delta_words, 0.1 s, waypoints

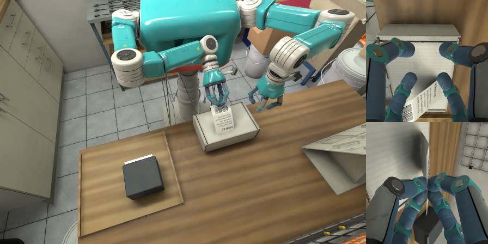R 120 541 413, 24 59 -78, -56 -57 -60, 1, tips 0 -6 122, 8 0 120, 0 7 121, -6 0 122. L 267 525 397, 1 100 1, 88 0 -47, 40, tips 0 27 123, 27 0 123, 0 -26 123, -26 0 123. Base. Camera 1488, -3 85 53, 100 4 0

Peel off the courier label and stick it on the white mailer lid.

R left 1 down 13 away 2 tipaway 2 tipleft 1 close 1t500508495i493500496m499492496r511500493 L left 18 down 6 near 7 tipaway 0 open 1t500500500i500500500m500500500r499500500 B499500500
